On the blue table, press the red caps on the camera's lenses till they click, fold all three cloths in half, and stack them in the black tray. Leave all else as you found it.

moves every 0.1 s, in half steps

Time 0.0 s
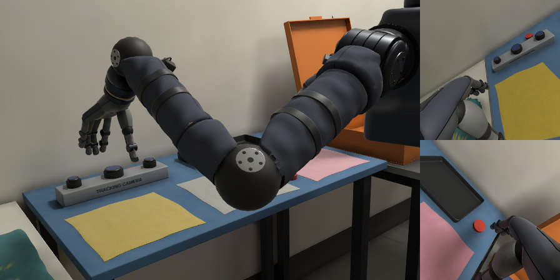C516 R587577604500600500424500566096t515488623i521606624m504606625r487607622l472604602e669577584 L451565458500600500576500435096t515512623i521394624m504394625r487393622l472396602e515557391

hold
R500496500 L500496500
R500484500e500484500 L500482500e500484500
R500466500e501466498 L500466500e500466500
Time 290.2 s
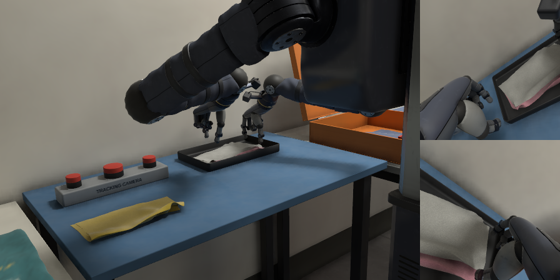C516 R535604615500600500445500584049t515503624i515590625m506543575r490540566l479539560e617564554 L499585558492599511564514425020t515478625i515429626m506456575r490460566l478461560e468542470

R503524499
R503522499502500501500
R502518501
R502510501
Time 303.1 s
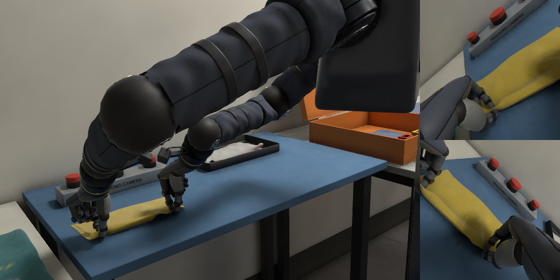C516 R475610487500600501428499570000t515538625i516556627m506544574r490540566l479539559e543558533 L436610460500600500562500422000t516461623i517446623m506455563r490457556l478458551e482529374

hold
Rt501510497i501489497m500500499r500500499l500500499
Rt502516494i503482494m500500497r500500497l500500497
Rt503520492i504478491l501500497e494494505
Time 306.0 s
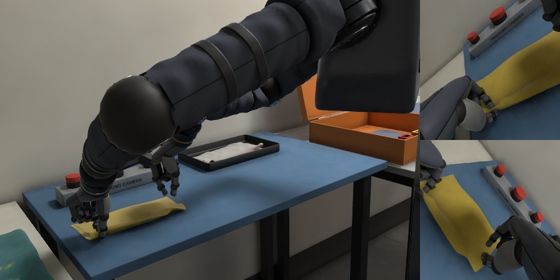C516 R472602493512599493418514555005t515532624i516562625m506544574r490540566l479539559e540550543 L436610460500600500562500422000t516461623i517447623m506455563r490457556l478458551e482529374

R483502527488478486500
R485504523490482489500
R490510516495488494500
R496516509498494496500
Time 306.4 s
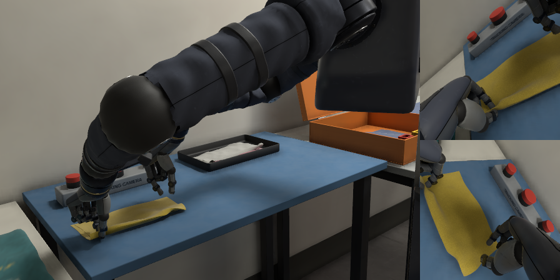C516 R469603497521597489413523544009t515530624i516564625m506544574r490540566l479539559e540548547 L436610460500600500562500422000t516461623i517447623m506455563r490457556l478458551e482529374

R496522502499496498500
R498526501
R500526500
R500524500
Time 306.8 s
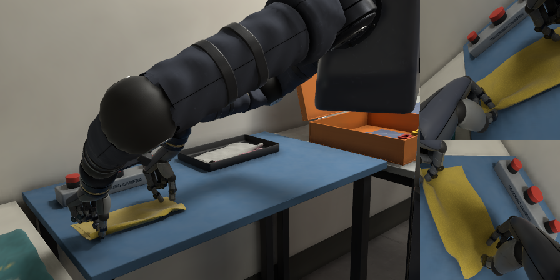C516 R469609498521597490413524543009t515530624i516564625m506544574r490540566l479539559e541550546 L436610460500600500562500422000t516461623i517446623m506455563r490457556l478458551e482529374

R497514499
hold
hold
R492502511
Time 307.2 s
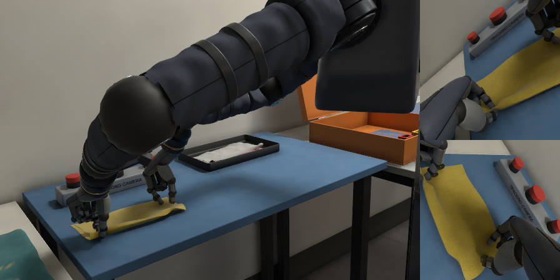C516 R469610498521597490413524543009t515530624i516563625m506544574r490540566l479539559e541550546 L436610460500600500562500422000t516461623i517446623m506455563r490457556l478458551e482529374

R482502523i499501501e494488505
R476500528i499502501
R476500528
R479502524i499503500
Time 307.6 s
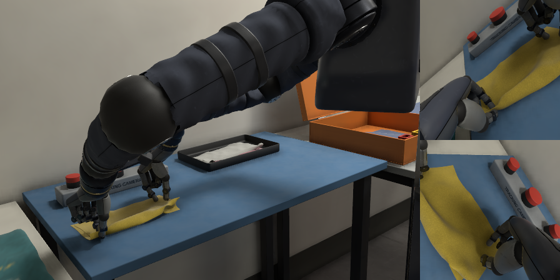C516 R464609504521597490413524543008t515530624i515563625m506544574r490540566l479539559e540548547 L436610460500600500562500422000t516461623i517446623m506455563r490457556l478458551e482529374

R482502521
R489502513
R496500505i499503501
Ri499504501
hold
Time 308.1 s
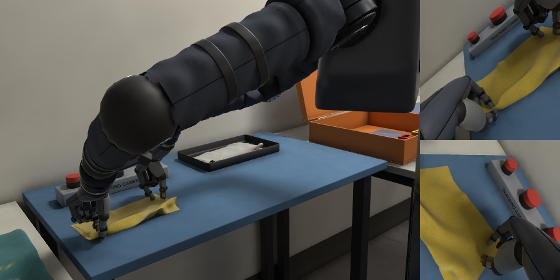C516 R462609506521597490413524543009t515530624i515564625m506544574r490540566l479539559e540547547 L436610459500600500562500422000t516461623i517446623m506455563r490457556l478458551e482529374

R496502502
R487502509
R477502516
R474502520
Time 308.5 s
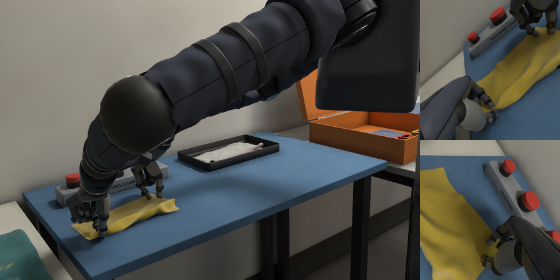C516 R459610508521597490413524543009t515530624i515564625m506544574r490540566l479539559e539547546 L436610460500600500562500422000t516461623i517446623m506455563r490457556l478458551e482529374

R475502517
R485502510i499504501
hold
hold
Ri499504500
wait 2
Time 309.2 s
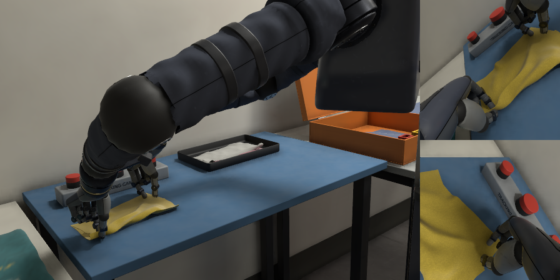C516 R457610510521597490413523543009t515530624i515564625m506544574r490540566l479539559e538546545 L436610460500600500562500422000t516461623i517446623m506455563r490457556l478458551e482529374

hold
R500484500
R503468496t500495500i498508501
R516466483t500488500i500512500
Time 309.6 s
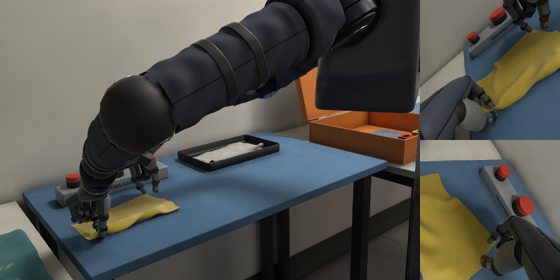C516 R458605509521597490413523543014t515527625i514569626m506544574r490540566l479539559e537545546 L436610460500600500562500422000t516461623i517447623m506455563r490457556l478458551e482529374

R530476466i500509500e504498512
R544488450
R553494441499500498500t500497500
R545502452
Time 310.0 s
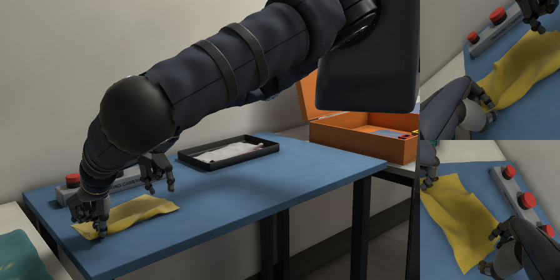C516 R468602498521597489413524543027t515518624i515577626m506544574r490540566l479539559e539547547 L436610460500600500562500422000t516461623i517446623m506455563r490457556l478458551e482529374

R529508469
R515516481
R506524490
R501526497
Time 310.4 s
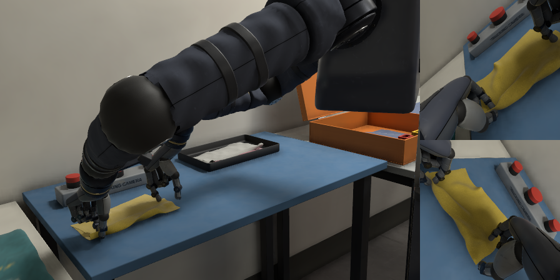C516 R471607495522597489413524543028t515517625i515577626m506544574r490540566l479539559e541549546 L436610460500600500562500422000t516461623i517446623m506455563r490457556l478458551e482529374

R500524500
R500516500
hold
hold
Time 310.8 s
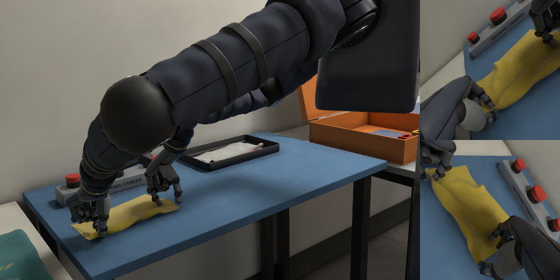C516 R471609495521597489413524543027t515517625i515576626m506544574r490540566l479539559e541551545 L436610460500600500562500422000t516461623i517446623m506455563r490457556l478458551e482529374

R507504492
R516502483
R522504477i501499500e501502497
R521504476
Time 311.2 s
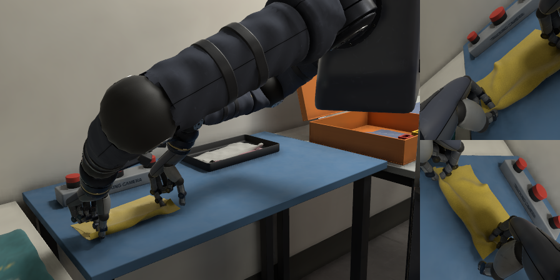C516 R474609491521597490413523543028t515517625i515578626m506544574r490540566l479539559e542551544 L436610460500600500563500422000t516461623i517446623m506455563r490457556l478458551e482529374

R522504477i501498499
R518504479m501500500
R511502487i500498500
Ri500498500
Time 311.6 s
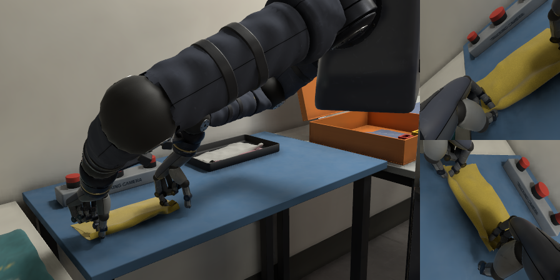C516 R477609488521597489413524543028t515517625i515576625m506544574r490540566l479539559e542552543 L436610460500600500562500422000t516461623i517446623m506455563r490457556l478458551e482529374

hold
R500502500
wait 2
R498504501503506505500t500505499i500497500
R496506500506512511500t501517497i501485498m500500498r500501498l500500498
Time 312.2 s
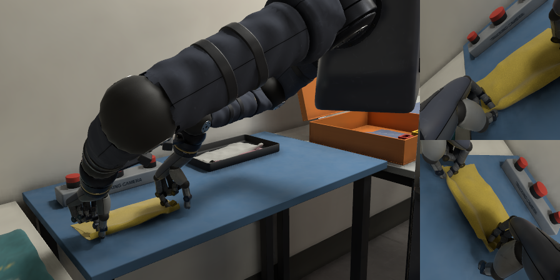C516 R477609488518598490414521546024t515520624i515573625m507544574r491540566l479539559e542553543 L436610460500600500562500422000t516461623i517446623m506455563r490457556l478458551e482529374

R496506500506514511500t500505500i499497501m499500500r499500500l500499500
R494504501507514510500t500505501i499495501l500500501
R492502502508512512500t500499501m500500501
R491504505508510512500t500502500i500496500
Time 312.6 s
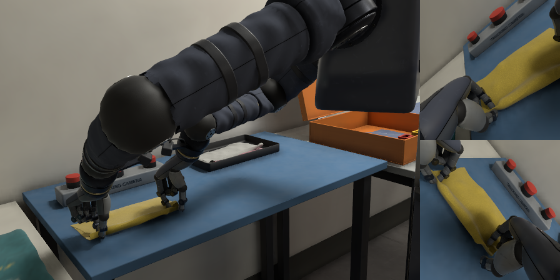C516 R475610488509599494417511555012t515527624i515565625m506544574r490540566l479539560e542554541 L436610459500600500562500422000t516461623i517446623m506455563r490457556l478458551e482529374

R491504505505506509500t500502499
R493502504t501513497i502487496m500500498r500501498l500500498
R495502503501500502500t500502500i500500501m500500501r501500500l500499500
R496500502t501505499i501494499m499500500l500500499
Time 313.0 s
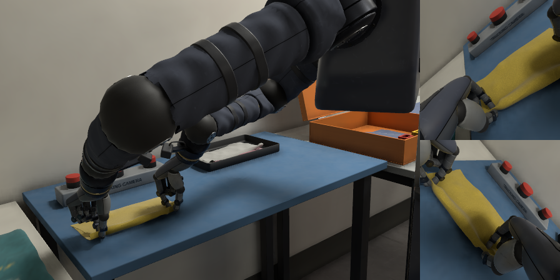C516 R474610489505600496418507556002t515534623i516558624m506544574r490540565l479539559e543555540 L436610460500600500562500422000t516461623i517446623m506455563r490457556l478458551e482529374

Rt501513496i502487495m500500498r500500498l500500498
Rt502519494i504481492l501501497
Rt501510497i502491497m500500497r500500497
Rt500505499i500495499m500500497r500500497l501501498
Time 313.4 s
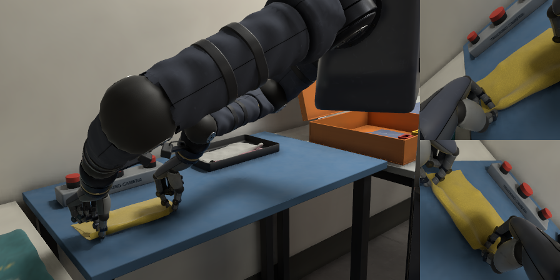C516 R474610489505600496418507556000t517538622i519554623m506544571r490540563l479540556e543554540 L436610460500600500562500422000t516461623i517446623m506455563r490457556l478458551e482529374

Rt499502499i498497499m500500497l500500498
Rt500507498i500493497m500500497r500500497l500500498
Rt501511497i502489496m500500497r500500497l500500498
Rt501512496i502489496m500500497l500501498
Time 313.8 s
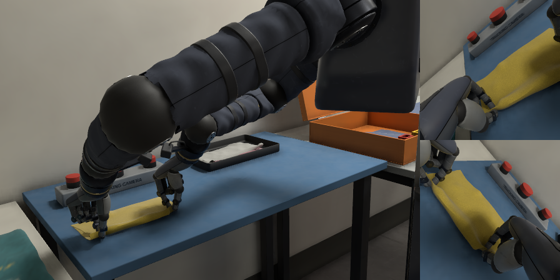C516 R474610489505600496418507556000t516538623i518553624m506544567r490540559l479540554e542554540 L436610460500600500562500422000t516461623i517446623m506455563r490457556l478458551e482529374

Rm500500497r500501498l500501498
Rt500512496i501488495m500500497r500501498l500501498
hold
Rm500501498r499501499l500501499
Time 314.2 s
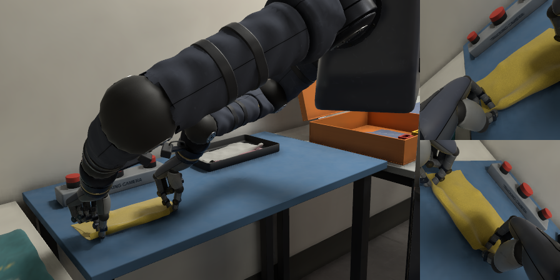C516 R474610489505600496418507556000t516538623i517553624m506544564r490541557l478541551e542554540 L436610460500600500562500422000t516461623i517446623m506455563r490457556l478458551e482529374

R498492501t501513496i502487495 L498494501
R497476504r500502499 L496478502
R496460505 L494460505
R497450506503500501500t501514495i502486495e486478512 L495448507501500502500
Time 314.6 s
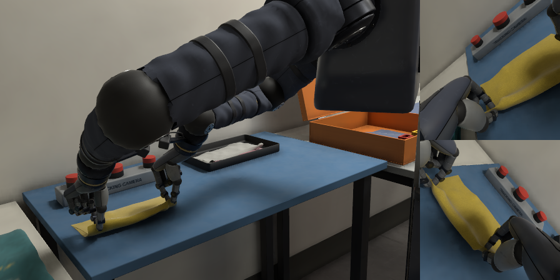C516 R473604490505600496418507556000t516538623i517553624m506545563r490543556l478542551e542553541 L435605460500600500563500422000t516461623i517446623m506455563r490457556l478458551e481527373

R493444513504502503500e484474513 L492442511
R488442520505504504500e486476512 L487440518504498503500
R483440524507504505500t501515495i503486494e486474512 L482438525506498503500
R479438529509506509500e483470511 L477438530507498505500
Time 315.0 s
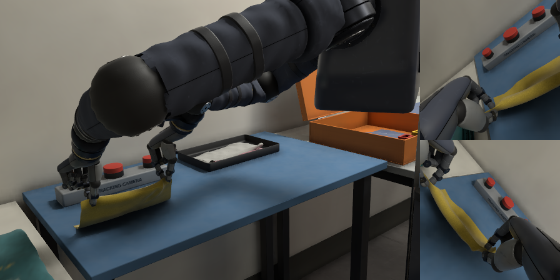C516 R470591494501600500419501559000t516537624i517553625m506545563r490543556l478542551e538547544 L432591465497600503563504423000t516461623i517446623m506455563r490457556l478458551e480523373

R476436533510508511500 L475436533510496506500
R477436534513508511500 L475436533510496506500
R478438532513508511500t500516494i500485493 L475438531508498507500
R479442529512508510500 L475442529508496507500
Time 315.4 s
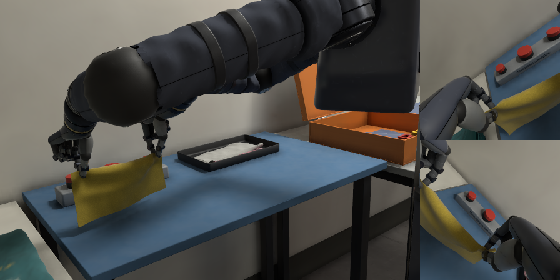C516 R464577502493599509423488563000t515538624i516553625m506545563r490543556l478542551e535541546 L426577472492599510565513425000t516461623i517446623m506455563r490457556l478458551e478521376

R482450525508506507500 L479450524507496505500
R487464518505504506500i503485494 L485464519506498503500
R493480513505502504500 L492478511
R498492505e496488505 L497490504501500502500
